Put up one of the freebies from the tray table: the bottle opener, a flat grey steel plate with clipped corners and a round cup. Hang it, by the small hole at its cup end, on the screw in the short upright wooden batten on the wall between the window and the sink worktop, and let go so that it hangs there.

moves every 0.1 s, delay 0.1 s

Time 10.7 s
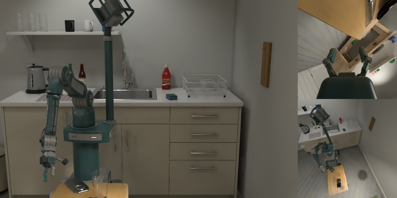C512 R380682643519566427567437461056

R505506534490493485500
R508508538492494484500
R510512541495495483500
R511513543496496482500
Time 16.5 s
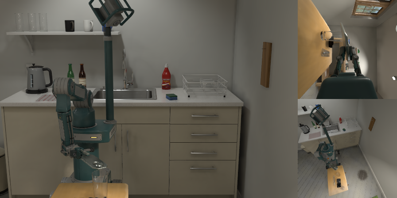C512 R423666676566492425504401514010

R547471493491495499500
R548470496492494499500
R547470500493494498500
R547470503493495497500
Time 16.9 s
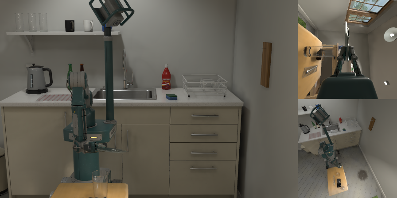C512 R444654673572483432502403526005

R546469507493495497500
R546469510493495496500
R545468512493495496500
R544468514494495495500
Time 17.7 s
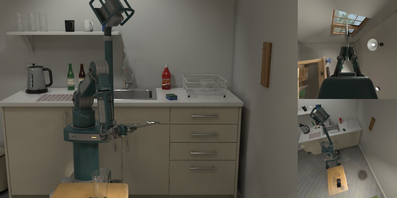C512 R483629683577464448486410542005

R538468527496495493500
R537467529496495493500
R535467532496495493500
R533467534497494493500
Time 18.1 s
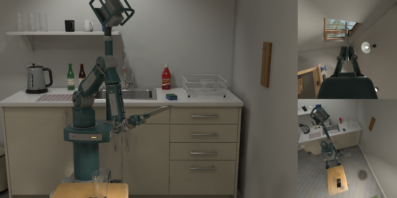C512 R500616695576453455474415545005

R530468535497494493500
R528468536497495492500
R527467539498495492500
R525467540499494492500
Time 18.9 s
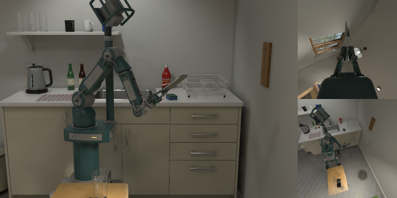C512 R523589727570435469449425542005

R513468544501494492500
R511469543501494492500
R509472539501495492500
R507475535501496493500
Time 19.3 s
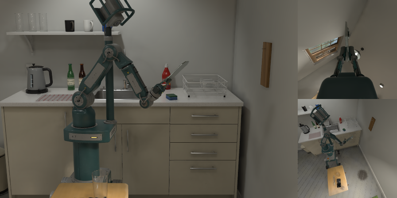C512 R529577746564428474437431536005

R505479531501496494500
R504482526501496495500
R503485521501497496500
R502488516501498497500
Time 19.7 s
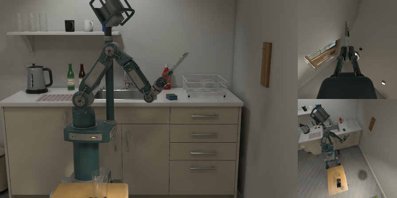C512 R531569758559423475430436531005

R500493508
hold
hold
hold
hold
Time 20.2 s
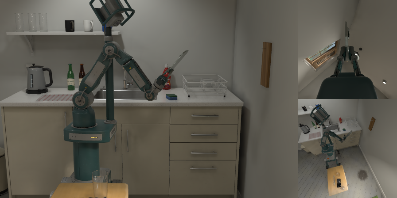C512 R532567761558423475428437529005

hold
hold
R498498500
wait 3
B501502501
B503509506
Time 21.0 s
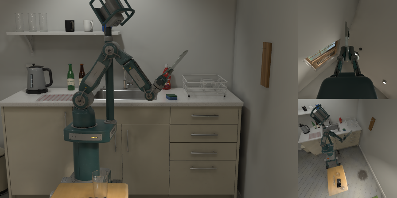C512 R531567761558423475428437529005

B505519512
B507530518
B510539523
B512547528
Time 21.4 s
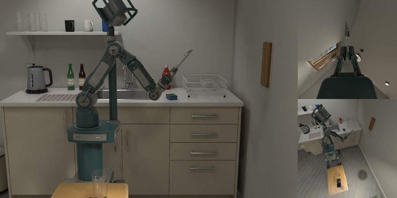C512 R541566764559422478427437526005

B514553533
B515559537
B515562539
B516565541
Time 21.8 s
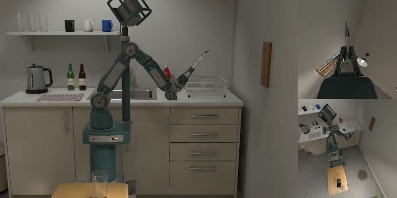C512 R567567770561423484425437519005

B516566542
B516566541
B515564540
B515560537
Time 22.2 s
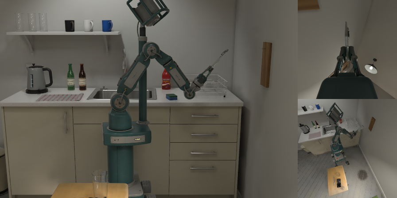C512 R597567783563423492423436509005

B514554534
B512547530
B510540525
B508531519
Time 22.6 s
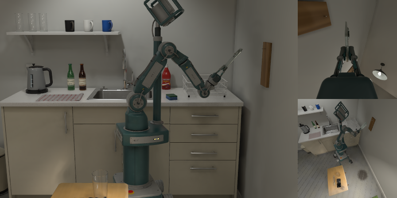C512 R620567795563423498423437502005

B506521514
B503511508
hold
hold
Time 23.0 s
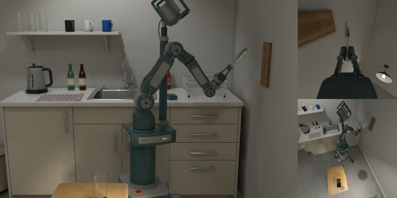C512 R627567800563423500423437499005

hold
hold
hold
hold
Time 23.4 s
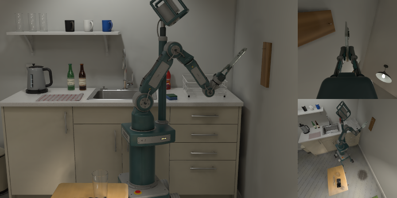C512 R626567800563423500423437499005

hold
hold
R499498500
hold
R502498501500500499500
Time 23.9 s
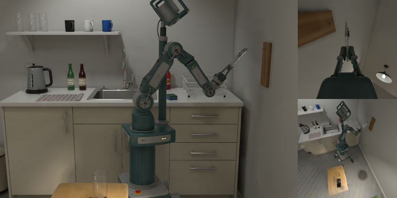C512 R627567800563423500423437499005

R509497502500500497500
R516496503500500495500
R522496504500500494500
R527497505500499493500
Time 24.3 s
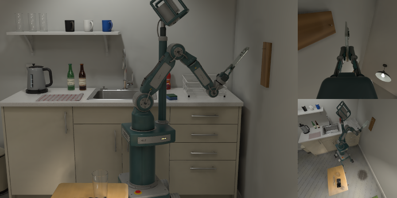C512 R632566801559420500420441499005

R533497506500499491500
R537499506500500489500
R538502506500500487500
R536504505500499487500
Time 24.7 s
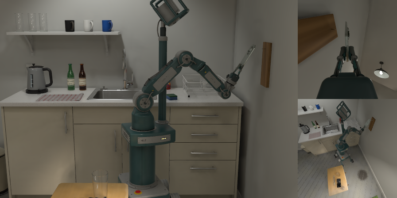C512 R648566804547412500412453498005

R532507503500499487500
R526509502500500488500
R519509501500500489500
R513508500500500490500
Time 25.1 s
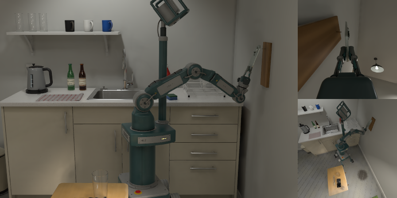C512 R661570806529404500404471498005

R508508499499500492500
R505507499499500494500
R502504499500500495500
R500502499
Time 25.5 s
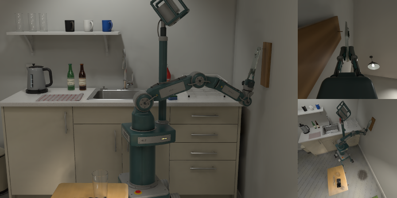C512 R665573806518402501402482498005

hold
hold
hold
R499498500
R500498500
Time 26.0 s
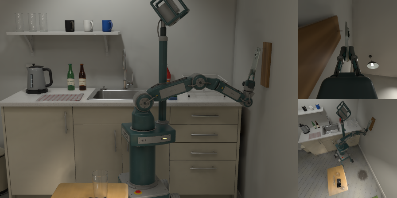C512 R666574805517401500401483498005

R503498500
R506497499
R507497499
R506498500
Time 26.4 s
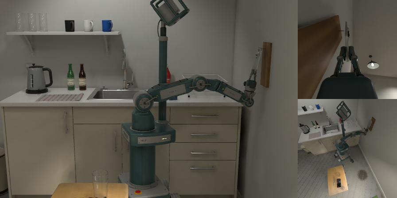C512 R668574805517401500401483498005

R505498500
R504498500
hold
R500499500
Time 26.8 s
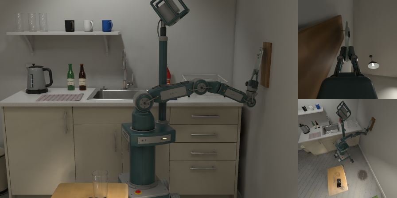C512 R671574805517401500401483498005

R500499500
R500499500
R500499500
R500499500
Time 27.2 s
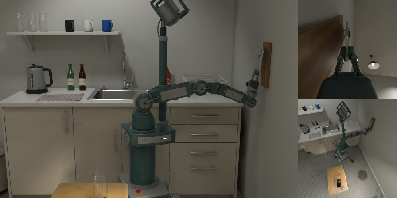C512 R672575805517401500402483498005

R501498500
R501498500
R502498500
R503497500
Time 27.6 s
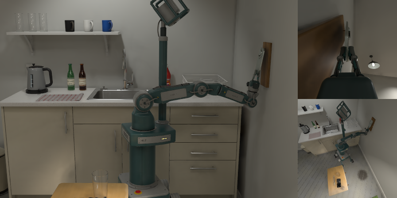C512 R673575805517401500401483498005

R503497500
R503498500
hold
hold
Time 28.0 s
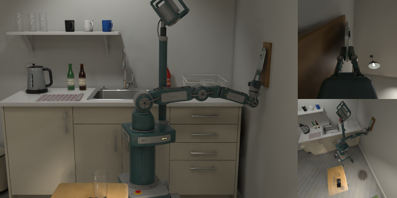C512 R676575805517401500401483498005

hold
hold
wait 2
R496497500
hold
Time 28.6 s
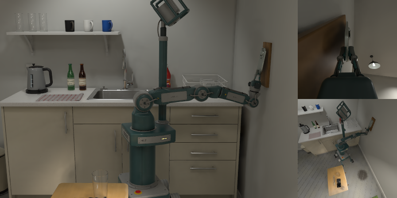C512 R675575805517401500401483498005

hold
hold
R497498500500500499528
hold
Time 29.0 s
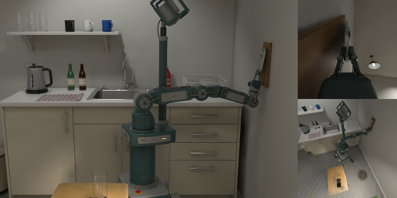C512 R675575806517401500401483498005

hold
hold
hold
hold
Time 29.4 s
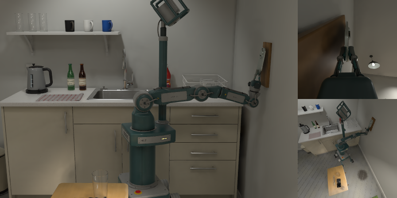C512 R675575806516401500401484498007

hold
hold
R497502500
R496508500
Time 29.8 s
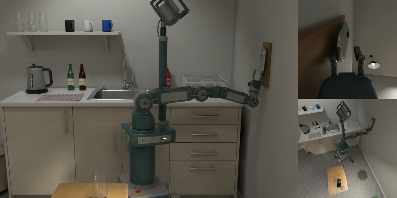C512 R675574806516401500401484498034

R494515500500500502500
R492520501500500504500
R490518502500500507500
R489515502500500511500
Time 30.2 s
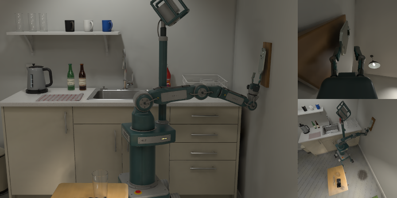C512 R673581806519402500402481498034

R485509502500500514500
R480506502500500515500
R475504501500500515500
R471504500500500515500
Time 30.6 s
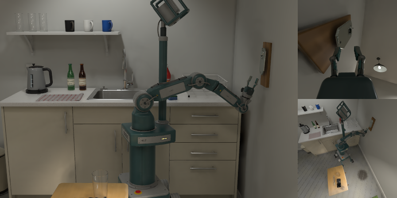C512 R667587807538408501408462498034

R470503499500500514500
R472503498500500512500
R475503498500500510500
R478502498500500508500
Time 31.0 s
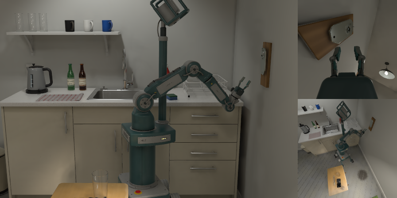C512 R655589806557418501418443498034

R481502498500500507500
R485501499500501505500
R490500499500501503500
R495499500
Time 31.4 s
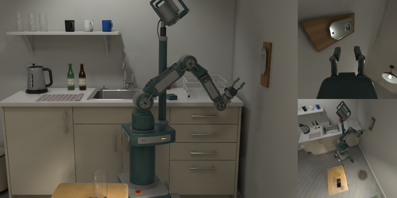C512 R647591805566425501425434498034

hold
hold
hold
hold
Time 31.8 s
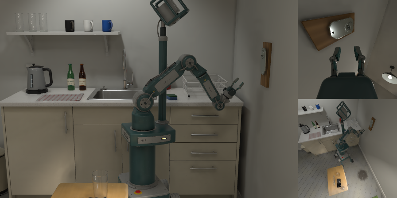C512 R646591805566425501425434499034

hold
R501499499
hold
hold
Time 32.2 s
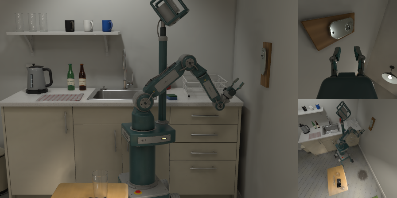C512 R646591805566425501425434499034

hold
hold
hold
R499498500
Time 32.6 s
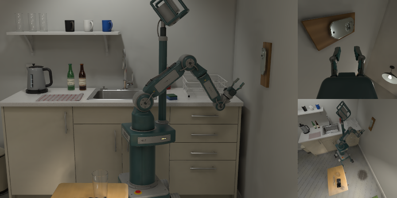C512 R646591805566425501425434499034

hold
hold
hold
hold
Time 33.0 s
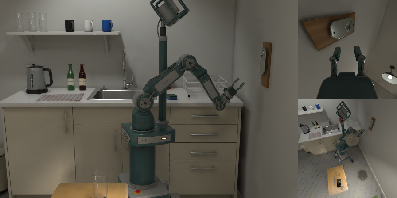C512 R646591805566425501425434499034

hold
hold
hold
hold
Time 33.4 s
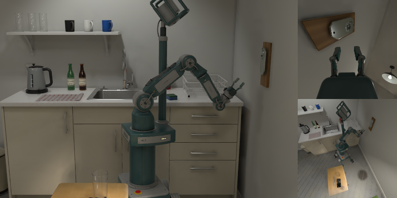C512 R646591805566425501425434499034

hold
hold
hold
hold
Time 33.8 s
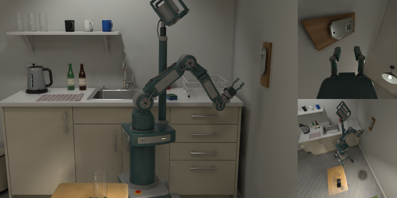C512 R646591805566425501425434499034

done
